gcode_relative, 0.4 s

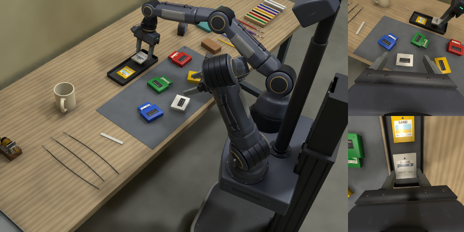R 679 -205 43, 5 20 -98, 97 -24 0, 56. L 378 -28 136, 76 7 -65, 9 -100 0, 97. Base. Camera -41 1227 1340, 25 -64 -73, -91 -42 6

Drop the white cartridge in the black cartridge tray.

T1 G91 G1 X1.0 Y-0.9 Z-22.8 A0.0 B0.0 C0.0 S70.0
